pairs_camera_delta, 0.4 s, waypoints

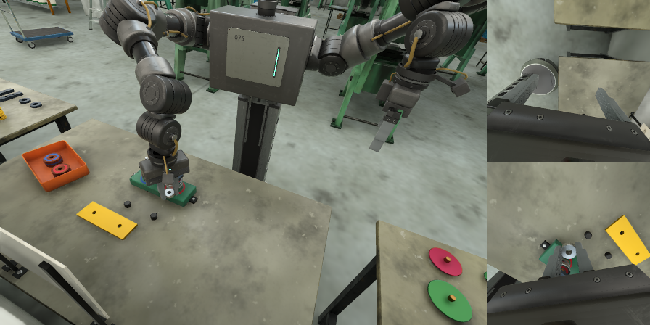R -209 85 658, -10 76 65, -83 30 -48, 26. L 321 -68 548, -10 75 65, -54 51 -67, 110. Base. Camera 612, 10 -75 -65

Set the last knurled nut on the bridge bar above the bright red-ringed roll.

R: position x=-1 y=-51 z=+12 rotation rx=+5.6 ry=-39.6 rz=-34.1 grip=-26 | L: position x=+0 y=+0 z=+0 | base forward=+0 left=+0 turn_left=+0.0
